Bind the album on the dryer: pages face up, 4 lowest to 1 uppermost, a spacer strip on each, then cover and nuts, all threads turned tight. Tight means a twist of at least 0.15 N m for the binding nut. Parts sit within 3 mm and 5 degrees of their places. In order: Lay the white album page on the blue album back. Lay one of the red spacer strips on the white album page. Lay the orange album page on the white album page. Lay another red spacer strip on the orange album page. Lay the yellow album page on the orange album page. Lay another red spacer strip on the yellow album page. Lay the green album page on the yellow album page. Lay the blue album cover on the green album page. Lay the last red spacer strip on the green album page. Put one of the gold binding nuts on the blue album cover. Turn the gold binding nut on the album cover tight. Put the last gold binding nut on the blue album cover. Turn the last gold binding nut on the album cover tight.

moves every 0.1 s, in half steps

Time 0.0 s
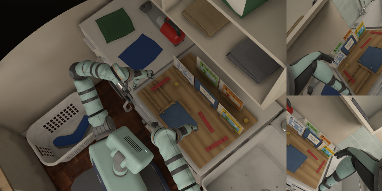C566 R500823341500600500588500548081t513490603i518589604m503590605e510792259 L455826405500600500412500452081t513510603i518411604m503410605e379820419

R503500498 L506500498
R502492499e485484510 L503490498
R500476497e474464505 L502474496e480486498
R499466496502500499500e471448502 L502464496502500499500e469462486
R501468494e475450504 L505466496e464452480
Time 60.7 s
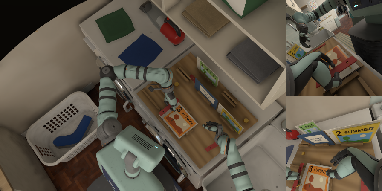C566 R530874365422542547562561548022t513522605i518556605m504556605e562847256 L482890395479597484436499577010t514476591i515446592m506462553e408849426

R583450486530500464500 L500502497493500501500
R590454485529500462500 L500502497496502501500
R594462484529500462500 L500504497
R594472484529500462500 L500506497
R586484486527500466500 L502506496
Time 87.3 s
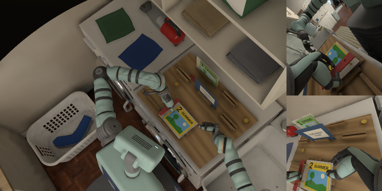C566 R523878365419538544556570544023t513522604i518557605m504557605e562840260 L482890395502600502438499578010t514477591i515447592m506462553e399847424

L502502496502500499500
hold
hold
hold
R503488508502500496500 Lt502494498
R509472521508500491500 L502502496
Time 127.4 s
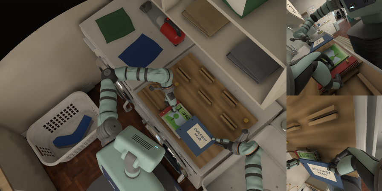C566 R535884348406496534497600503000t515533604i520543606m505544605e562845258 L482894395482597481441505580017t514482590i514440592m506464557e407855425

R489498511496500498500 L499480496
R476496524493500498500 L498468501502496499500m500500504
R467496536490500497500 L495460509503494498500
R460494546488502497500 L479466529509486495500
R457494552488502497500 L467478549514478492500
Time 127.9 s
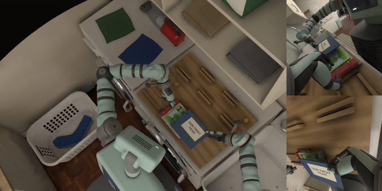C566 R527883359406502535500600494000t515533604i520543606m505544605e562844267 L479885400487598485434503575018t514482590i514439591m506464562e403849425

R456494550488500497500 L460486559515474490500
R459498548488500497500 L460488562518472491500e420448476
R465500543488502497500e478488579 L461488561518472491500
R468500538489502499500e474486574 L468490556515474490500
R471498531492500499500 L477492539511482494500
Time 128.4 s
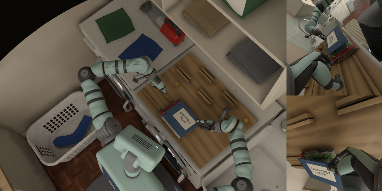C566 R517883372406508534502598482000t515533604i520543606m505544605e558841283 L469882418498600497418500557018t514482590i514439591m506464562e384835418

R476502524493500498500 L484498522508490497500
R485500517 L494498512506494498500
R490500510497500500500 L498498504503496500500
R495500504 L500498500m500500501
R496500501
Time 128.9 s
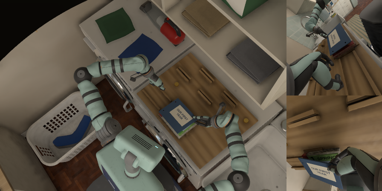C566 R513883376406510534503598479000t515533604i520543606m505544606e556840289 L467882421499600500415499553018t514482590i514439591m506464562e380832416

hold
hold
hold
R501502494
R501506494503498500500
R501508494507496502500
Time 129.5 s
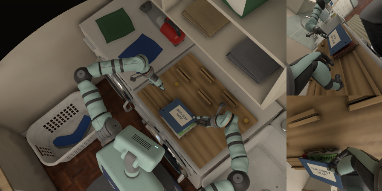C566 R513883376406510533503598480000t515533604i520543606m505544606e555841289 L467882421499600500415499553018t514482590i514439591m506464563e380832416

R499508496507496502500
hold
R499502496503498500500
R499502496
R499504496500500500500
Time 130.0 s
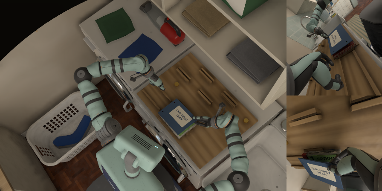C566 R513884376405508531503599483000t515533604i520543606m505544606e556842289 L467882421499600500415499553018t514482590i514439591m506464563e380832416

R499508496496500498500
R499510496
R500508497498500497500
R500506497
hold
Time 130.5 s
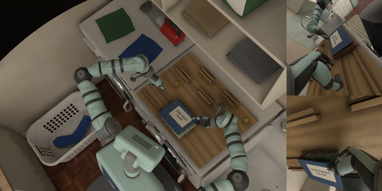C566 R513886376406511531505598481000t515533604i520543606m505544606e555842290 L467882421499600500415499553018t514482590i514439591m506464563e380832416

hold
hold
R498496497
R498490497
R499484496
R499482496
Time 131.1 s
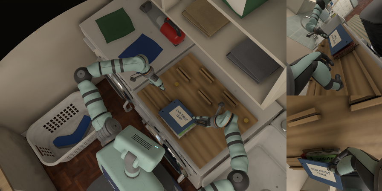C566 R513884376406511531505598481000t515533604i520543606m505544606e555841290 L467882421499600500415499553018t514482590i514439591m506464563e380832416

R500482497
R500482497
R499488496
R499492496
hold
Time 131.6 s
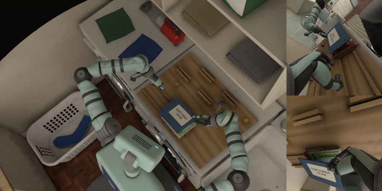C566 R513880376406511531505598481000t515533604i520543606m505544606e555839290 L467882421499600500415499553018t514482590i514439591m506464563e380832416

hold
hold
R501506494
R501510494501500502500
R501516494504500502500
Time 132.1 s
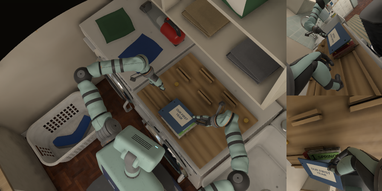C566 R513881376406510531505598481000t515533604i520543606m505544606e555840289 L467882421499600500415499553018t514482590i514439591m506464563e380832416

R501518494506500501500
R501514494
R501508494
R499506496
R500504497
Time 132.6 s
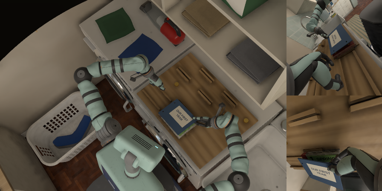C566 R513884375406510531505598483000t515533604i520543606m505544606e556842289 L467882421499600500415499553018t514482590i514439591m506464563e380832416

R500506497499500498500
R499510496498500497500
R498508497
R499506498497500500500
R500504497
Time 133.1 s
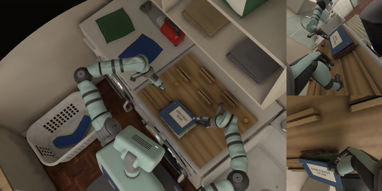C566 R513886376406512531506598481000t515533604i520543606m505544606e555842290 L467882421499600500415499553018t514482590i514439591m506464563e380832416

hold
hold
R501500494501500494500 L509504483500506500500
R499500496499500488500 L519510470500512500500
R499500496495500481500 L532516450500522500500
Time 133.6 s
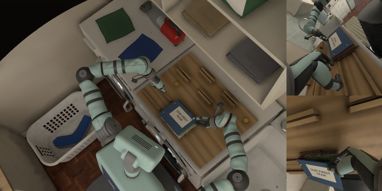C566 R513887376407518531512597480000t515533604i520543606m505544606e555840290 L470883417499600500419499559018t514482590i514439591m506464563e382834417

R500498497493500472500t503523489i497487494m499491495 L542522434499530498500
R500500497492500468500t501508497i499496498m499497498 L546526429499532498500
R498500497493498465500t500499500i499500500m501500500 L542528431500532500500
R498500497493498465500t500498500i499501500m501501500 L532528447500524500500
R498500497491498466500t500498500i499501500m501501500 L521526466500514497500
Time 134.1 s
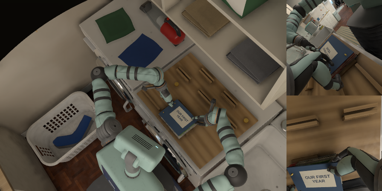C566 R514887376417548527541587473003t515531604i520546606m506546606e551829294 L480891401500600500437500578018t514482590i514439591m506464563e396847424

R496502495492498468500t500498500i500502500m500502500 L508520481
R496502495495500471500t500495500i500507499m500506499e461464544 L501516492500502500500
R499502496497500480500t499490500i500513499m499509499
R503502495499498488500t499492500i499512498
R508504494t499497500i498506499 L503502498
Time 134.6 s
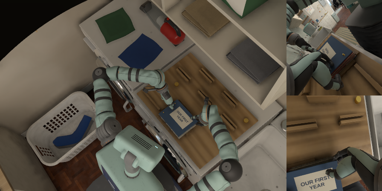C566 R514888375427564524558576471022t514522604i519558605m505555605e546820298 L480893400500600500439500579018t514482590i514439591m506464563e398850424

R511504491t499500500i498499500m499502500 L503500498
R515506490502500499500t499501500m499501500 L502496496
R515506490502498499500m499500500 L499490496
R515508490503498500500m499500500 L499478496
R515508490503498500500m499499500 L502464496
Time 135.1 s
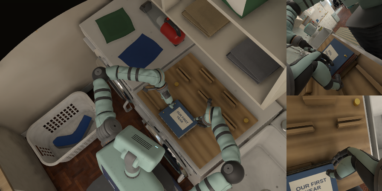C566 R518890374427564525558577473021t513523604i518556605m503557605e548821296 L480890400501600500438500579018t514482590i514439591m506464563e398848424

R513506490502498499500m500499500 L502456496
R509504493503498498500t500502500i500498500m500497500 L502456496
R504500492507498499500t500504500i500496500m500494500 L502466496
R503494490513496500500t500504500i500495500 L502478496
R506486485526492500500t500504500i500495500m500494500 L501490494
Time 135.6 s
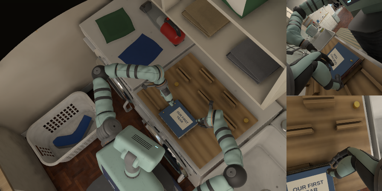C566 R520889373427563527560578481013t513526604i518552605m503551606e550821292 L480881400501600500438500579018t514482590i514439591m506464563e399844424

R507482479536490500500t500504500i500495500m500494500 L502496496
R507478477541486501500t500504500i500495500m500494500
R510474477545484503500t500504500i500495500m500494500
R510476477547486501500t500504500i500495500
R508478478547486501500t500504500i500495500
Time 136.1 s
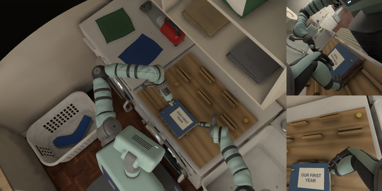C566 R522882368422548541559578522000t513532604i518545606m503543606e558824273 L481880400501600500438500579018t514482590i514439591m506464563e399844424

R508480481540486502500t500504500
R506484485530490502500t500504500
R504490489521494501500t500506498i499494498m500497499
R503496490513496500500t501516493i498487495m501494497
R502498493507496502500t502516493
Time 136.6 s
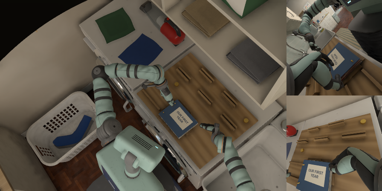C566 R523879365419538544557571542000t512536604i515542605m504540605e561830261 L481880400500600500438500579018t514482590i514439591m506464563e399844424

R502500496504498502500t502510496i500492497m500498498
Rt501502499i503498499m500501500
hold
Rt501502499i502498499
Ri501499500m500499500
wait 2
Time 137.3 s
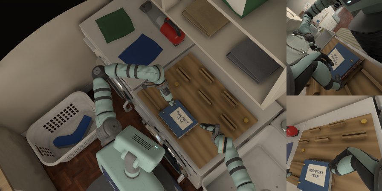C566 R523879365418537544556571544000t512534604i518542605m504541605e561831261 L481880400500600500438500579018t514482590i514439591m506464563e399844424

hold
hold
hold
R503500498
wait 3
Lt500500501i500499502
Lt501504507i500494508m499499509
Lt501512513i502483513m498489528
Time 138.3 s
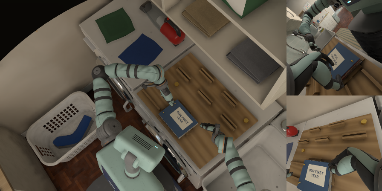C566 R523879365418537544556571543000t512534604i518542605m504541605e561831261 L481880400500600500438500579022t514484595i514435597m505464568e399844424

Lt500522512i505475510m499463540
Lt501522507i504480504m500451532
Lt499516501i505490500m502457514
Lm502480502
Lt498504499m501491499
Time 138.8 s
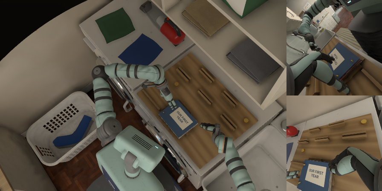C566 R523879365418537544556571543000t512534604i518542605m504541605e561831261 L481880400500600500438500579081t514509604i520412605m506413606e399844424

Ri499498499
R504498492 L506500495500498500500
R510494484502500499500 L515500493500494500500
R523488474503500498500 L534502488500486500500t500494501i500505500m500506500
R538478460503500498500e497484480 L558502480500478500500t500488501i500511500m500511500
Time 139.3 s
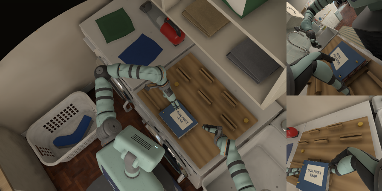C566 R527876362419538545557569544000t512534604i518542605m504541605e561831257 L486881399500600500433500574081t513509604i520416606m506414605e402845425

R549472446502500496500t501504499 L580502475500470500500t500487501i500510500m500512500
R559466439503500495500 L599502473500462500500i500507499m500512500
R559466439503498495500 L609502470502456499500t500494499i500507499m500512500
R554470442503498495500 L611502469502456499500t500496499i500510500m500512500
R543476454 L611502469500456497500t500491500i500510500m500505500
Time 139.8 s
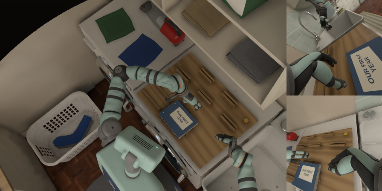C566 R542868347421540546560565546000t512535604i518542605m504541605e558828240 L514881392499600500410499544050t513495605i520432606m506433605e425848425

R527484469502500499500 L609502470500456497500t500490500i500505500m500505500
R514490482502500499500 L609502470500456497500t500501500i500500499m500501500
L609502470500456497500t500498499i500503499m500506499
L609504470502456499500t500497500i500502500m500502500
R502502496 L609508470502456499500t500497500i500501501m500501500
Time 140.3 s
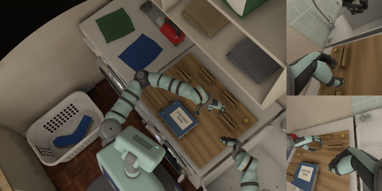C566 R544866344421541546561564547000t512535604i518542605m504541605e556828235 L543882385499600500400499505038t513487605i520436605m506437605e453846415

R502502496t500503499 L609516470500456497500t500493499i500503500m500503499
L607522472500456497500t500499500i500501500m500499500
L603526473502458499500t500499500i500499500
L597530475503460498500i500499500
L584528477502464496500i500499500
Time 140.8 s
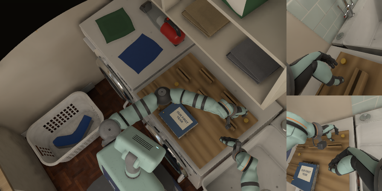C566 R544866344421541546561564547000t512535604i518542605m504541605e557828236 L571888378499600500406499467036t513485605i520437605m506436605e478846391

L569522481500470497500
L549516487502480499500
L529512492503488498500
L516506495
L510504497502496499500
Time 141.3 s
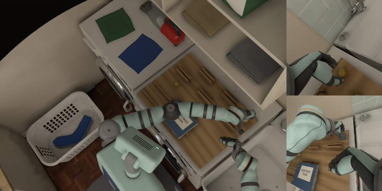C566 R544866344421541546561564547000t512535604i518542605m504541605e557828236 L580891376500600500411500454036t513485605i520436605m506436605e487847372

hold
hold
hold
hold
L503508498
L503516498
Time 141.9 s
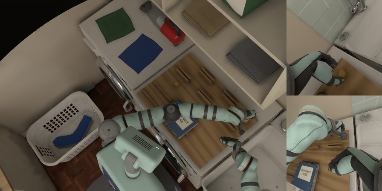C566 R544866344421541546561564547000t512535604i518542605m504541605e557828236 L581892376500600500412500453036t513485605i520436605m506436605e487848370

L503524498
L502528499
L502522499497500500500
L503514498t500497500i500503500m500503500
L503506498500500500500t500491500i500508500m500508500
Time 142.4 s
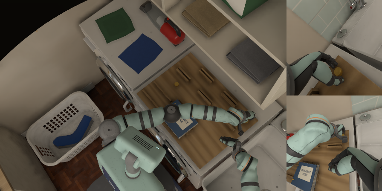C566 R544866344421541546561564547000t512535604i518542605m504541605e557828236 L581898376500600499412500453035t513485605i520437605m506437605e487851370

Lt500488500i500512500m500512500
Lt500491500i500509500m500509500
Lt500496499i500501499m500501499
Lt501492497i499501499m500502498
Lt501488496i499503499m499504498
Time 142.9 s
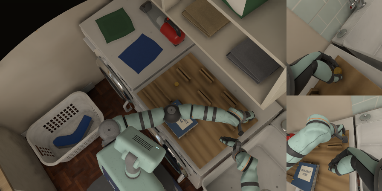C566 R544866344421541546561564547000t512535604i518542605m504541605e557828236 L581898376500600499412500453020t513477605i520445605m506444605e487851370

Li499504499
Li499506498m500507498
Li499507498
hold
Lt500489497i500506499
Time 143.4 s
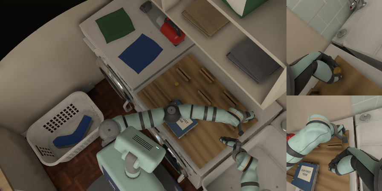C566 R544866344421541546561564547000t512535604i518542605m504541605e557828236 L581898376500600499412500453018t513476604i520445605m506444605e487851370

hold
L502496499
L502488499
L499476498
R500502497 L492468499
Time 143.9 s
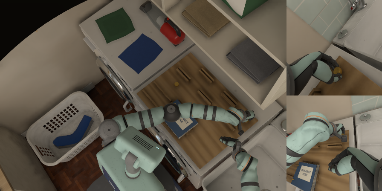C566 R544866344421541546561564547000t512535604i518542605m504541605e557828236 L580895376500600499412500453018t513476604i521446605m506444605e487849371

R492506503 L471466505
R481512515 L447468514e451482610
R466520534498500504500 L420474522e432480624
R453530547497500505500 L400480525
R442536556497500505500 L391486527
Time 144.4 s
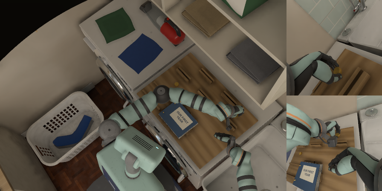C566 R537870351420539546559567546000t512535604i518542605m504541605e559829244 L563887381501600500412501453018t512476604i521446605m506444605e474844396

R439538558497500505500e512500600 L390488528
R447532549497500505500e505498598 L389492526
R460524536 L390496525
R474516523498500501500 L390500525
R486510511t501502499 L389502526t502489497
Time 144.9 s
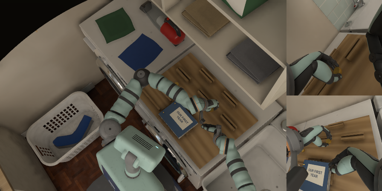C566 R524878364419538544556570544000t512535604i518542605m504541605e561830260 L533885389502600500412501453018t512476604i521446605m506444605e451841416

R495506504 L389502526500496503500
R497504500 L390502525500492503500
L390502525500488503500
L393502526500484503500
L408502522500484503500
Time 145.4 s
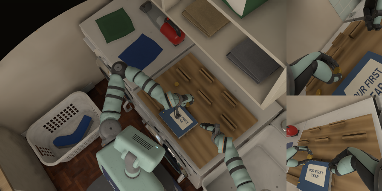C566 R523879365419538544556570544000t512534604i518542605m504541605e561830261 L503885397502600500416501446018t513476604i521446605m506445605e423837425

L424504516500486503500
L449504510500490503500
Rt500503499 L471502502500494503500
L486500498500496503500
L493500498
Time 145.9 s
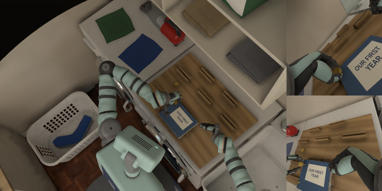C566 R523879365419538544556570543000t512534604i518542605m504541605e561830261 L490886401501600500421500439018t513476604i521446605m506445605e410834425

hold
hold
hold
R496502498496502501500 L502500496500488500500
R487504500488504501500 L501502494500474500500
